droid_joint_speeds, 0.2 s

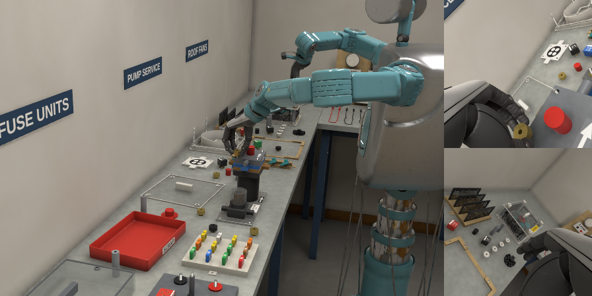R joints 110 62 -98 123 70 -115 129, 427 -361 269, 0 0 -100, 26 -97 0, 96, tips 15 -12 123, 24 105 124, 6 106 125. L joints 108 59 -115 113 62 -46 48, 513 242 179, 0 0 -100, -94 33 0, 16, tips 14 -31 124, 24 -62 125, 6 -64 125. Torso joints 326. Base. Camera 166 1733 699, 25 -92 -32, -96 -27 4

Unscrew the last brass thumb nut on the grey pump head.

[0.00, 0.00, 0.00, -0.01, 0.00, 0.00, 0.00, 0.00, 0.000, 0.000, 0.000, 0.000, 0.000, 0.000, 0.000, 0.000, 0.000, -0.21, -0.36, 0.26, 0.23, -0.74, -1.38, 2.27, 0.98, 0.000, 0.000, 0.000, 0.000, 0.000, 0.000, 0.000, 0.000, 0.000, 0.001, 0.000, 0.000, 0.00]
